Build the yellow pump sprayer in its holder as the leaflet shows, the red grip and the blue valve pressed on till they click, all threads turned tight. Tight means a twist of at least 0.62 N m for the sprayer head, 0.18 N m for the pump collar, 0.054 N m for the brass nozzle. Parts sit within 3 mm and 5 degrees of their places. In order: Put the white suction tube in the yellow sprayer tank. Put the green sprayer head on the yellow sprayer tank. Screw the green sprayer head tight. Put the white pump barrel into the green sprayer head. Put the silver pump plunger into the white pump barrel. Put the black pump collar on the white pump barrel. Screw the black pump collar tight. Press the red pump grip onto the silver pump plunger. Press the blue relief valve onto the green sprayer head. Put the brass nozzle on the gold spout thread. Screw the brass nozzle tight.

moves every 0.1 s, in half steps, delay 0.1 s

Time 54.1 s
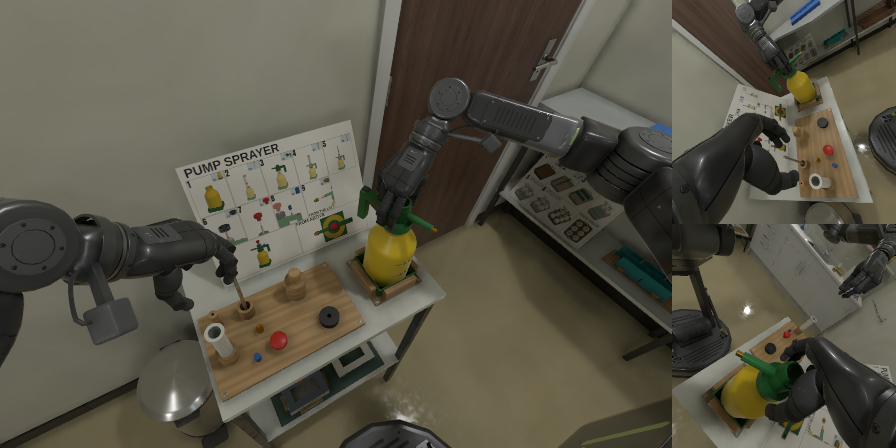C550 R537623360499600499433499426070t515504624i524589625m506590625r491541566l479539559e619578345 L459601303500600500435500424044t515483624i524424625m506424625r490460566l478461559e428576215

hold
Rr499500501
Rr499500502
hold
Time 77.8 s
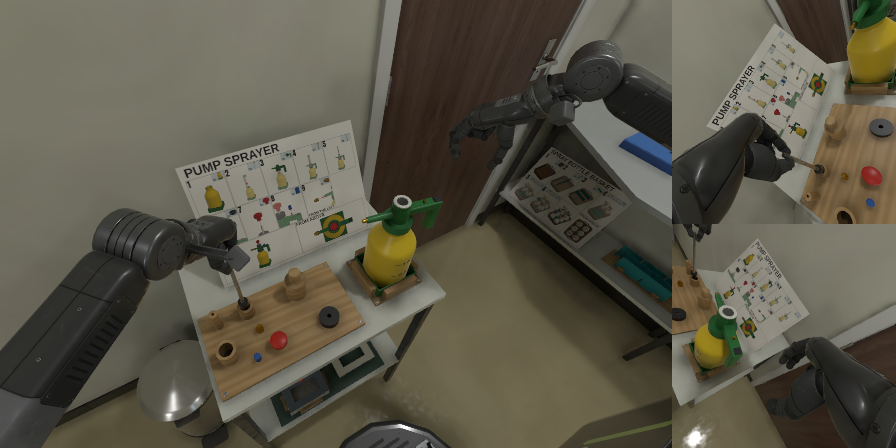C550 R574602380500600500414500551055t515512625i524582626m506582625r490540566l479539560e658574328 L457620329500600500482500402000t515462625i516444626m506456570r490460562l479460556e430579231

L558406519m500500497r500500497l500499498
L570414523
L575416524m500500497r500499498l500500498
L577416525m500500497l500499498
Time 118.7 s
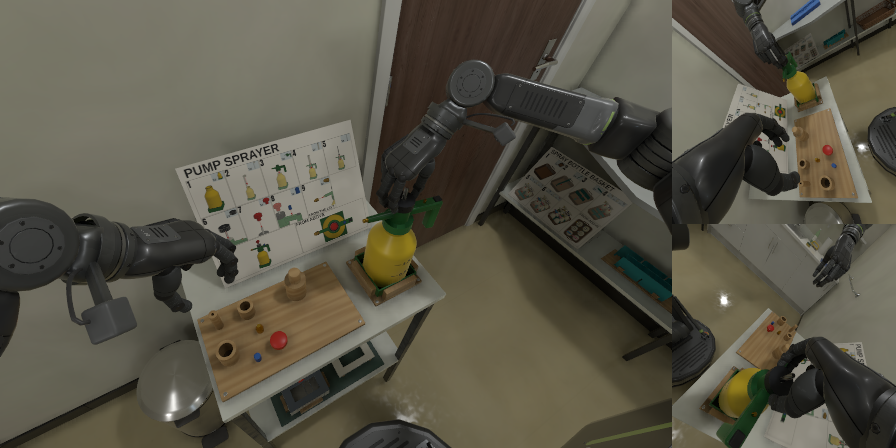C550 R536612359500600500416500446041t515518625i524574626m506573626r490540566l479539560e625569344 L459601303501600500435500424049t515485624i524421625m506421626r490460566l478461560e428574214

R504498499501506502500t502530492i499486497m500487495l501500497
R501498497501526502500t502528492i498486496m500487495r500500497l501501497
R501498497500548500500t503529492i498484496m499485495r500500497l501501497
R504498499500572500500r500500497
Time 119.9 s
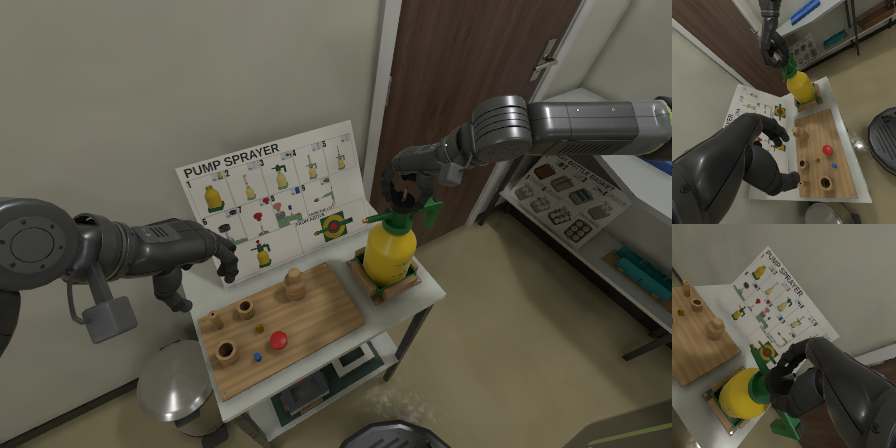C550 R537612359500600500427500568037t514520624i524573625m505572625r490541557l479541552e635560340 L459601303501600500435500424049t515485624i524421625m506421626r490460566l478461560e428573214

R499498498500604500500r500502499l500501499
R499498498499606498500e402482517
R499498498501606497500
R499498498501604497500e398484506
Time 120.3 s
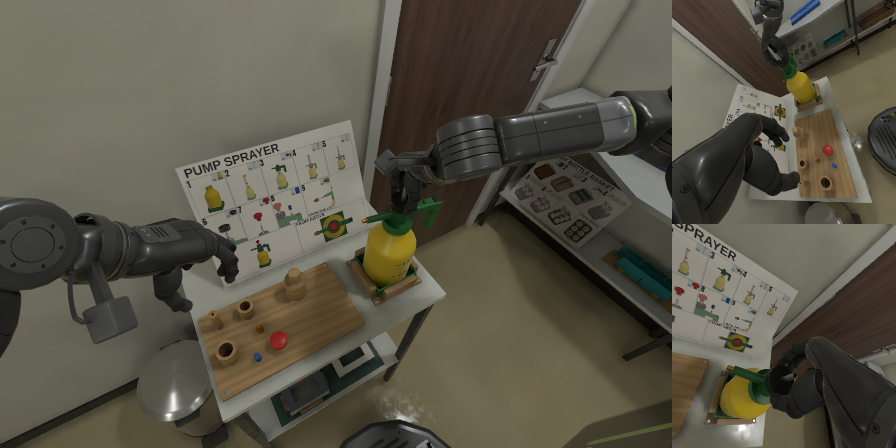C550 R537612359500600500502500600037t514520624i524573625m505572625r490543556l478542551e615557344 L459601303501600500435500424049t515485624i524421625m506421626r490460566l478461560e428574214

R501498497499604498500e399456492
R501498497499600498500e405434479
R501498497499586498500e418438475
R501498497499566498500t506529491e438454476
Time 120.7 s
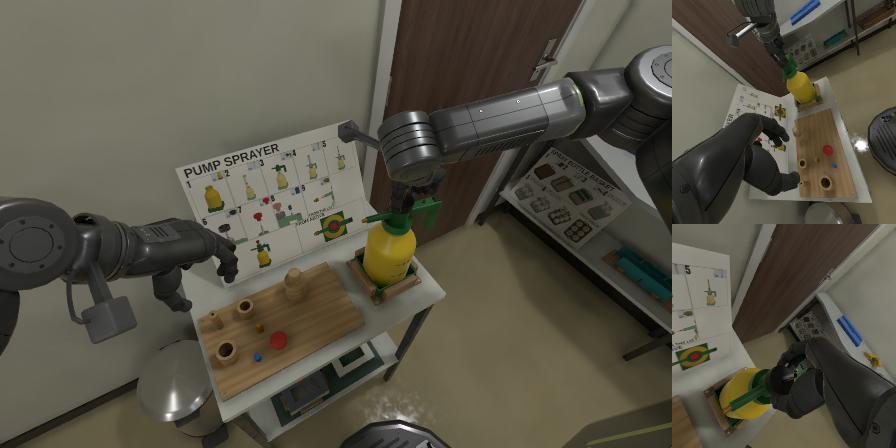C550 R536613359500600500565500576037t513520624i524573625m505572625r490543556l478542551e596547341 L459601303501600500435500424049t515485624i524421625m506421626r490460566l478461560e428573214

R502498499500556500500e449464478
R501496502500552500500e455480482
R501498502498552501500t510529492e459492487
R501498502498548501500t513529492m500484495e465492487
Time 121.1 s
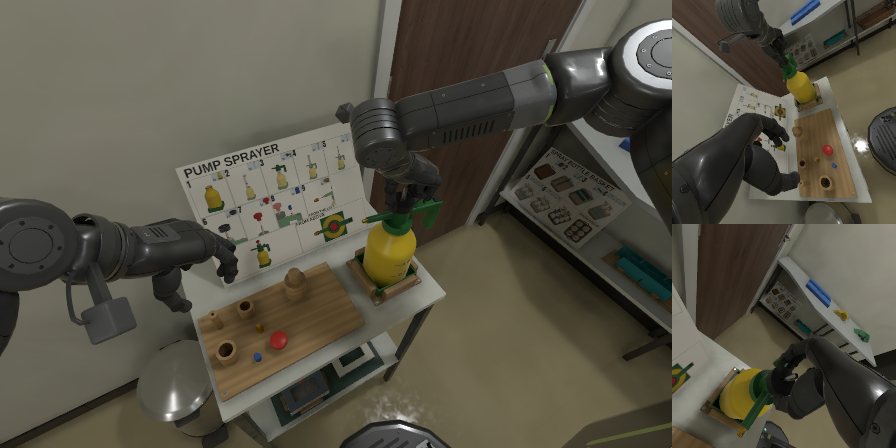C550 R536613359500600500588500547036t507521623i525571625m506573626r490543556l478542551e588542337 L459601303501600500435500424049t515485624i524421625m506421626r490460566l478461560e428574214

R501496502500532500500t516529492i497486497
R500496500500514500500t519529492m499483494
hold
R502498499t521530492m498482494
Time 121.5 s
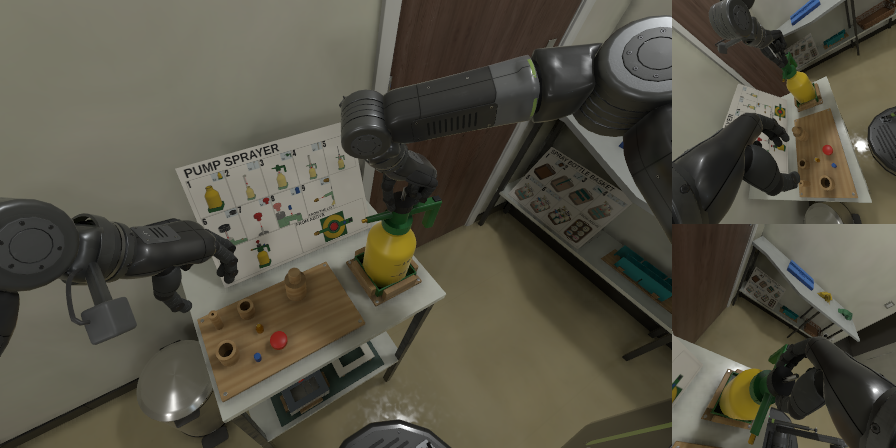C550 R536612359501600500594499535036t506521623i525570625m507573626r490543556l478542551e585541336 L459601303501600500435500424049t515485624i524421625m506421626r490460566l478461560e428573214

Rt522530491i496486496
Rt512515498i498493499m499491498
Rt499500500i501500500m501500500
Rt499499500i500501500m500501500
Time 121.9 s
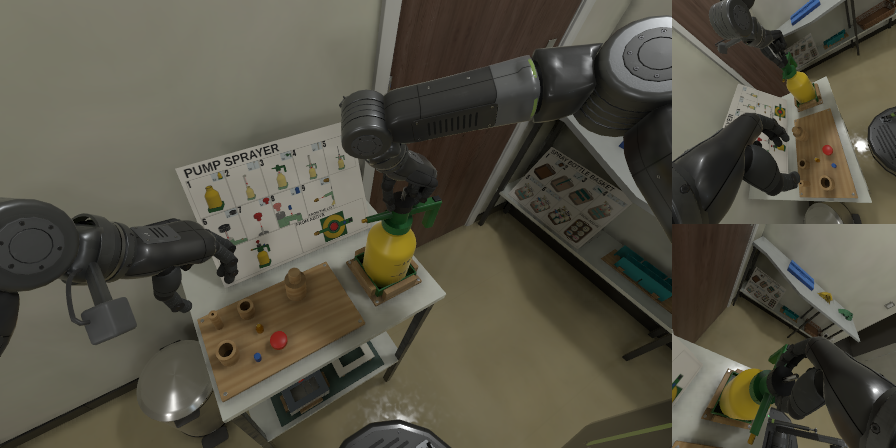C550 R536612359501600500594499535037t506520623i525571626m507574626r490543556l478542551e585541336 L459601303501600500435500424049t515485624i524421625m506421626r490460566l478461560e428573214

Rt500499500i500502500m500501500
Rt501499500i500502500m500502500
Rt501498500i500502500m500502500
Rt505492500i499507500m500507499r500498504l500499503
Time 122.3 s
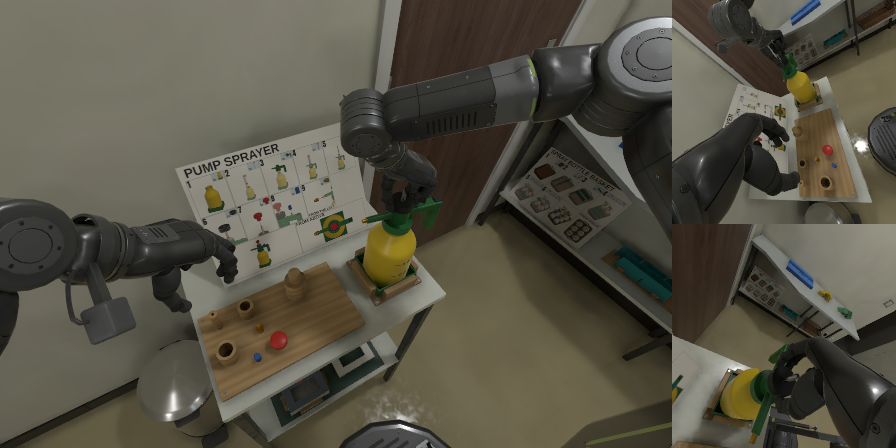C550 R536612360500600500594500534043t505518623i526574626m507577626r490543556l478542551e584541336 L459601303501600500435500424049t515485624i524421625m506421626r490460566l478461560e428573214

Rt507494501m499506499r500499503
Rt507497501i499505500m499502500r500498507l501498506
Rt505500501i499501500m499499500l500499503
R504486499t503501500m500498500r500500504l500500503 L509508501501496502500
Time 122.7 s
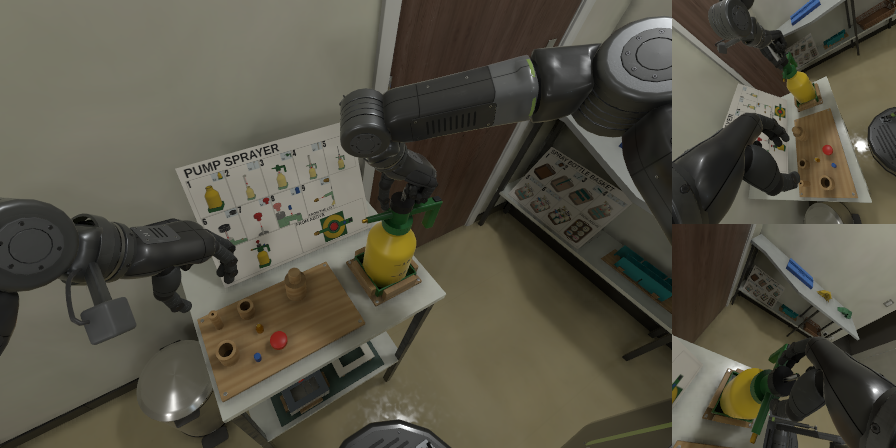C550 R536612359500600500594500534053t513513624i524580626m506582626r490540563l478540556e585541336 L459601303501600500435500424049t515485624i524421625m506421626r490460566l478461560e428573214

R504464499r500500502l500500502 L517526505501492502500
R504440501500498500500r500500502 L526552507500486500500
R507426502500494500500t501500500l501500501e508450476 L535576513500480500500e502516499
R515430505500482500500l501500501e518440472 L542592516500478500500
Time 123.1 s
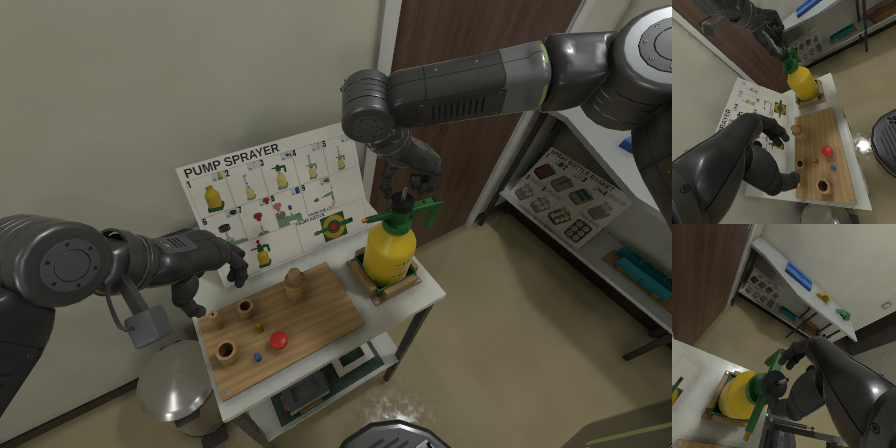C550 R536604360500600500594500535052t514513624i524580626m507581626r490541565l478540558e586538335 L462609305500600500441500419049t515485624i524421625m506421626r490460566l478461560e428575214

R525446510500462500500r500500501e540450481 L545596518503476501500
R538470518500442500500 L547598517503476501500
R547490523500426500500l500499501 L547598519500476500500
R552502526501418502500 L540596517500480500500
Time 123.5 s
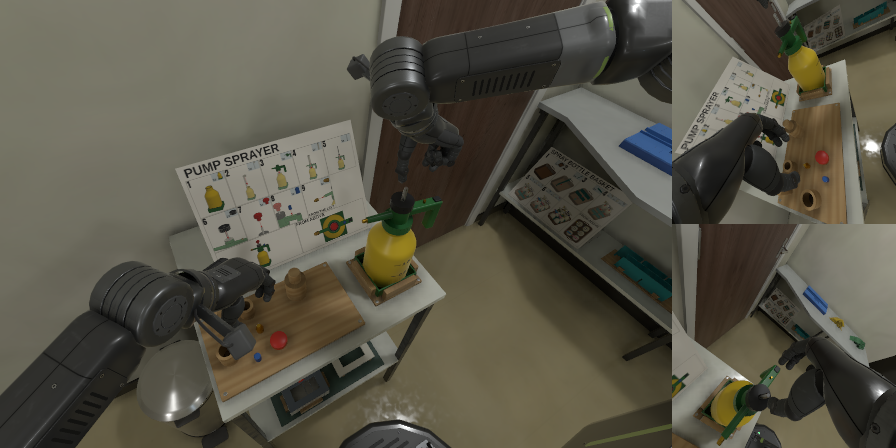C550 R541595362500600500578500562052t515513624i524580626m507581626r490541566l479540559e594528332 L471630308500600500456500410049t515485624i524421625m506421626r490460566l478461560e428580216

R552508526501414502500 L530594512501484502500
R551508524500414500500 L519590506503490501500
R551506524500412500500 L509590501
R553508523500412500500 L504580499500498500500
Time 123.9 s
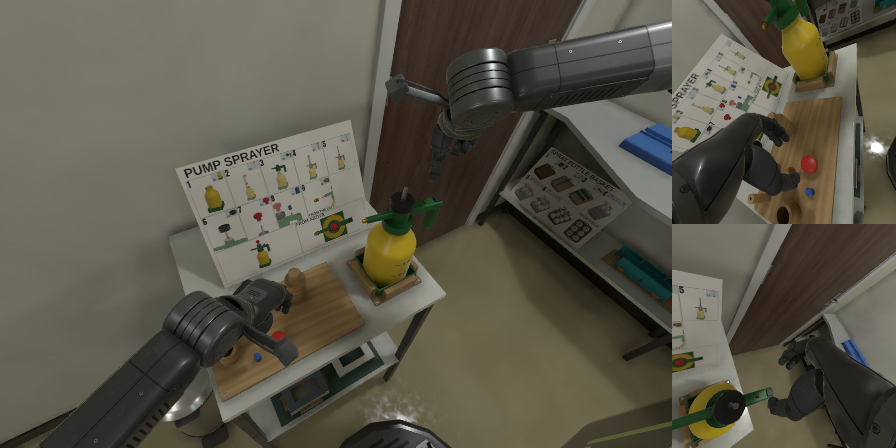C550 R552597368500600500527500596052t515513624i524580626m507581626r490541566l479539560e618530333 L476649311500600500465500406049t515485624i524421625m506421626r490460566l478461560e430589220

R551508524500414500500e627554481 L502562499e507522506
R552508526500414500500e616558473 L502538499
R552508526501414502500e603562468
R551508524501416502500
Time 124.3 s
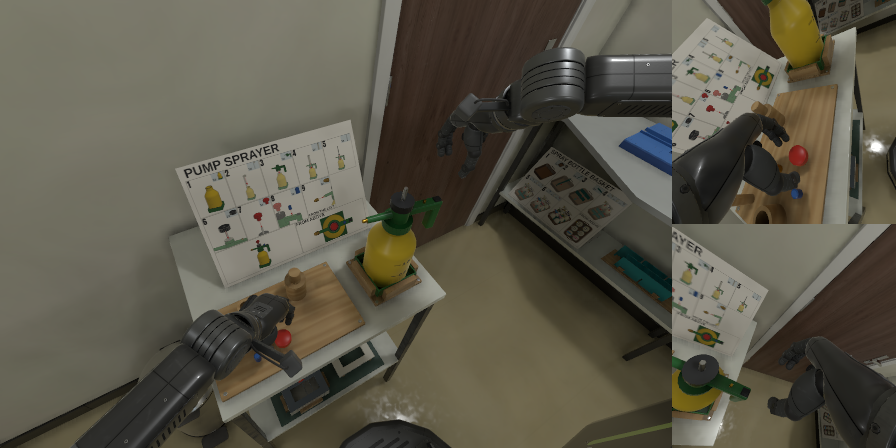C550 R562599374501600499466501594052t515513624i524580626m507581626r490541566l479539560e644541330 L476661311500600499465500406049t515485624i524421625m506421626r490460566l478461560e431595221

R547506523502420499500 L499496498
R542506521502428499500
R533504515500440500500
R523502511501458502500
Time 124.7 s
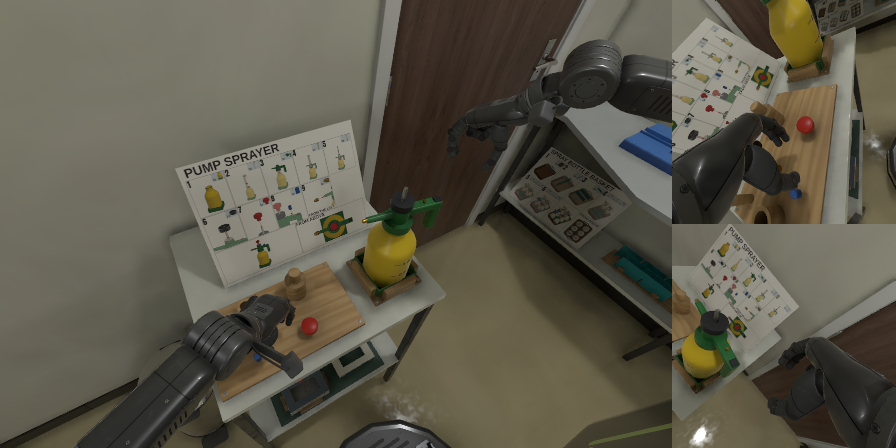C550 R572601379500600500422500563052t515513624i524580626m507581626r490541566l479539560e658553325 L476661311500600500465500406049t515485624i524421625m506421626r490460566l478461560e431595221

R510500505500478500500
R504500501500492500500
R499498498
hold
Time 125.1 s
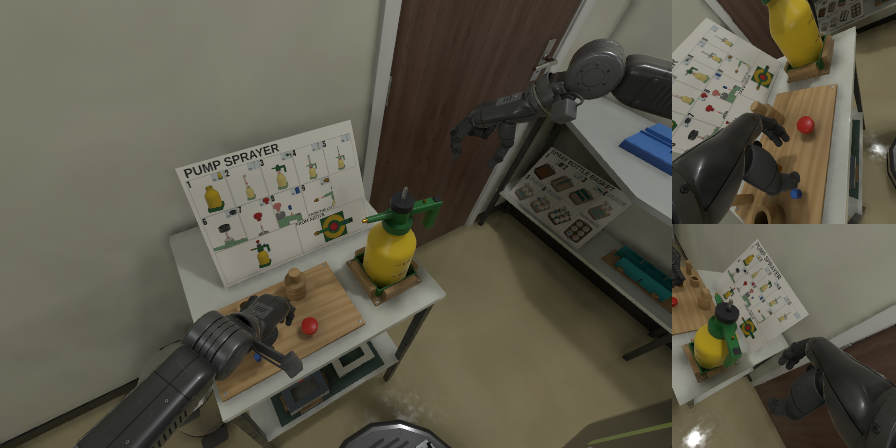C550 R574601380500600500414500550052t515513624i524580626m507581626r490541566l479539560e659555325 L476661311500600500465500406049t515485624i524421625m506421626r490460566l478461560e431595221

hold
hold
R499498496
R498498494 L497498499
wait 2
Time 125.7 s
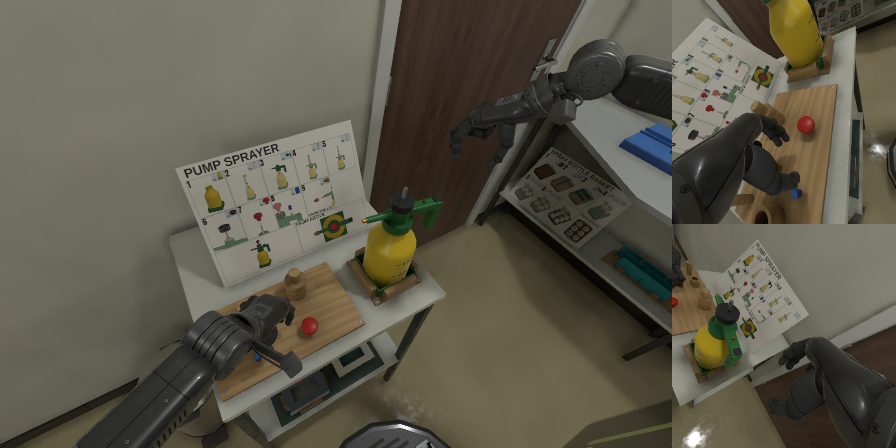C550 R574601380500600500414500550052t515513624i524580626m507581626r490541566l479539560e659556325 L476661311500600500465500406049t515485624i524421625m506421626r490460566l478461560e431595221

hold
L515500505
L535500515
L556498526
L565498532
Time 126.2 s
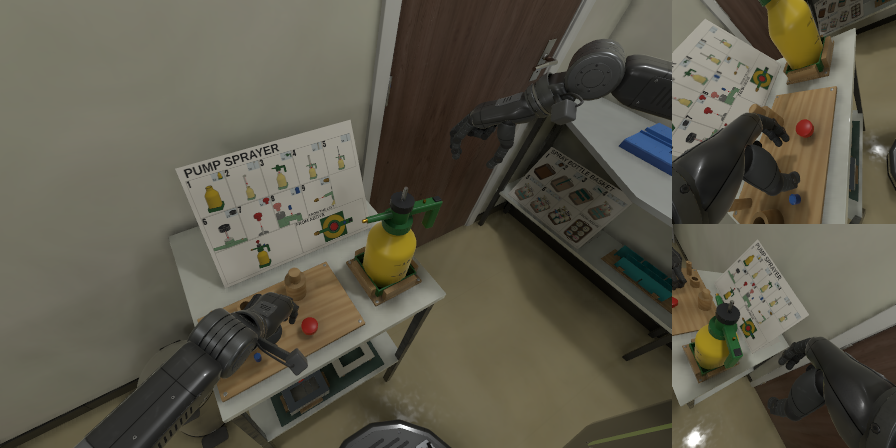C550 R574601380500600500414500551052t515513624i524580626m507581626r490541566l479539560e659556325 L479662313500600500465500406049t515485624i524421625m506421626r490460566l478461560e432596224

L557498528
L541500519
L522498509
L507498502502500499500
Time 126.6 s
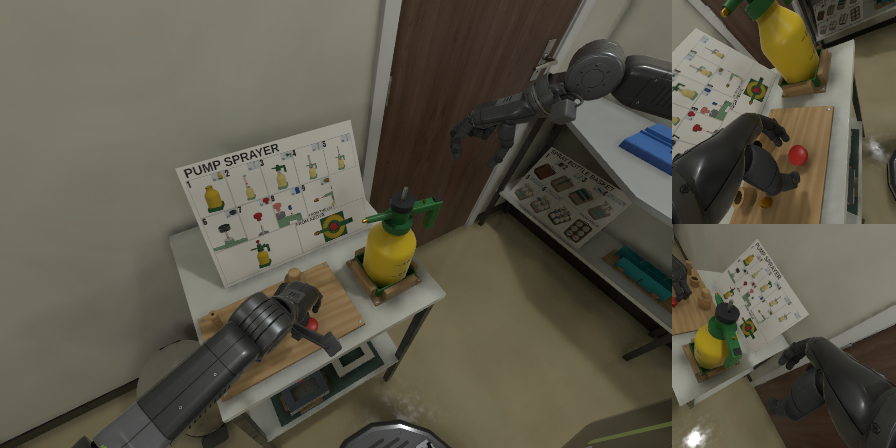C550 R574601380500600500414500551052t515513624i524580626m507581626r490541566l479539560e659556325 L491661319500600499465499406049t515485624i524421625m506421626r490460566l478461560e436600233

hold
hold
hold
Rt500506500i500494500m500494500 L499514496
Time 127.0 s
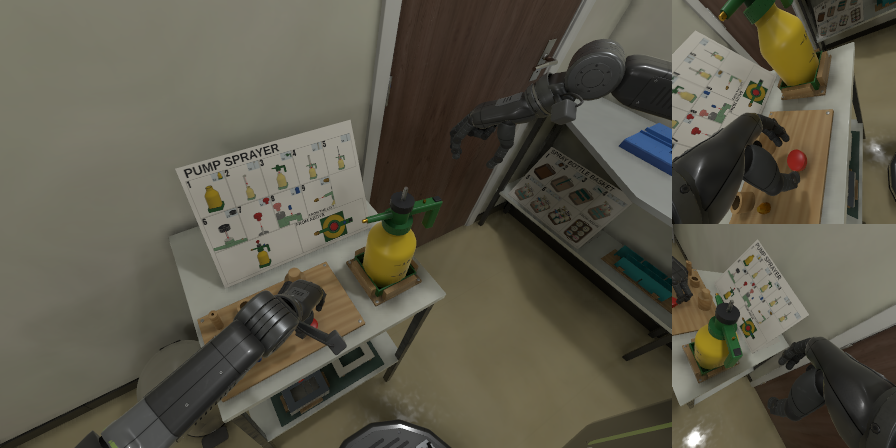C550 R574601380500600500414500551052t515513624i524580626m507581626r490541566l479539560e659556325 L492661319500600500465500406049t515485624i524421625m506421626r490460566l478461560e436601234

Rt500511500i500488500m500488500 L499530496
Rt500512500i500489500m500488500 L499536496
Rt500504499i499498499m500498499 L499530498e505508502
Rt501512498i499494499m499494498r500500498l500501498 L499518496
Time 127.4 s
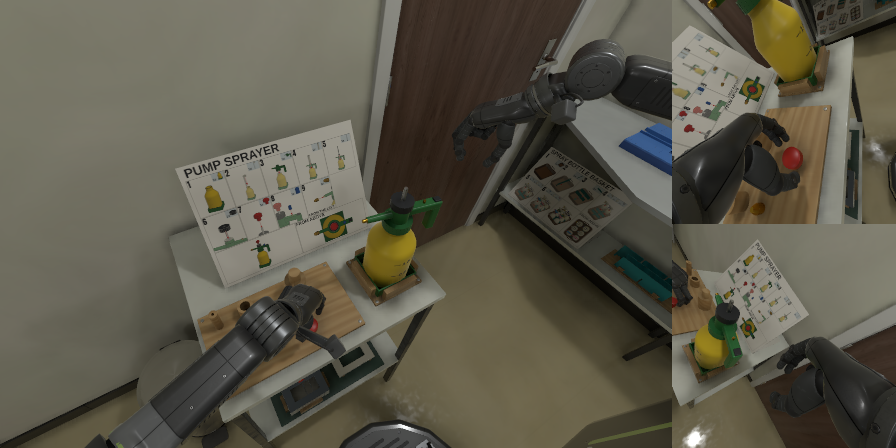C550 R574601380500600500414500551030t515524624i524569626m507569626r490541566l479539560e659555325 L492667319500600500465500406049t515485624i524421625m506421626r490460566l478461560e438604234

Rt500501500i500498500m500498500r500499500l500501500 L499504498
Rt500504500i500497500m500497500r500500499
Rt501513497i499492498m500492498r500500498l501500498
Rt500498501i500501500m500501500r500500501l500499500
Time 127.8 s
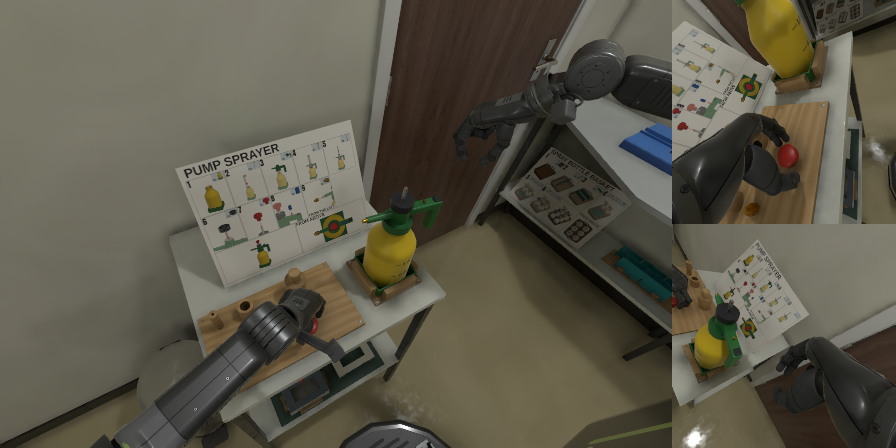C550 R574601380500600500414500551022t515529624i523566625m506566625r490540565l478540559e659555325 L492669319500600500465500406049t515485624i524421625m506421626r490460566l478461560e438604234

Rm500503501 Lt500495500i500505500m500505500
Rl500500502
Lt500495500i500505500m500505500
Lt500496500i500505500m500505500
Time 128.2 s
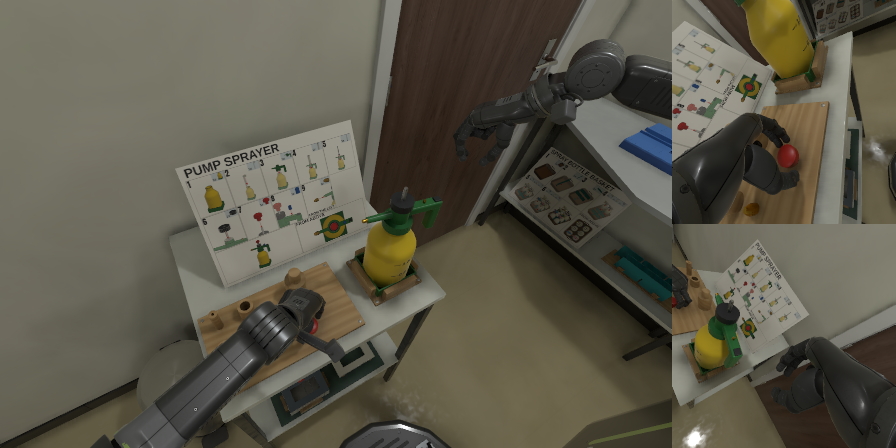C550 R574601380500600500414500551025t515527624i524567625m506567625r490540566l478539559e659555325 L492669319500600500465500406042t515481625i524425625m506425626r490460566l478461560e438604234

Lt500496500i500505500m500505500
Lt500496500i500505500m500505500
Lt500495500i500505500m500506500
Lt500495499i500502499m500503499l501500499
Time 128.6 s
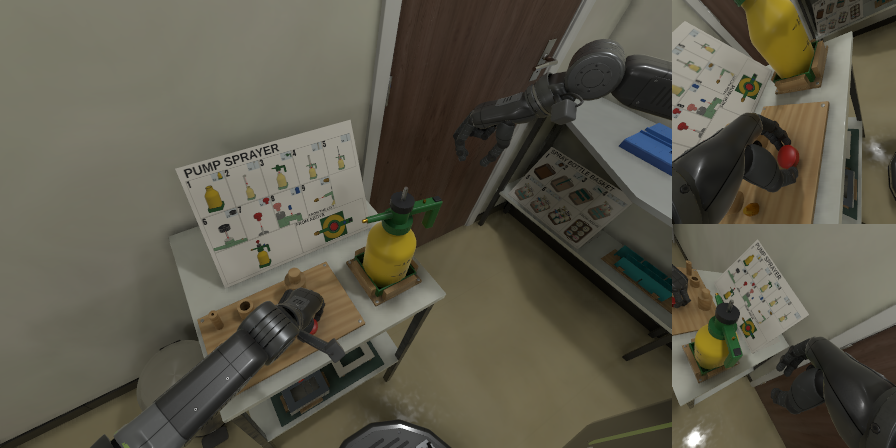C550 R574601380500600500414500551026t515526625i524567625m506567625r490540567l479539560e659555325 L492669319500600500465500406032t515478625i524430626m506430626r490460566l478461560e438604234

Lt501484496i499506498m500507497r500500498l501500498
Lt502474492i499511497m499511495r500500497l501500497
L499488498t503472490i498513496m499513494r500500497
L499468498t503472491i498515496m499514495r500500497l501500497
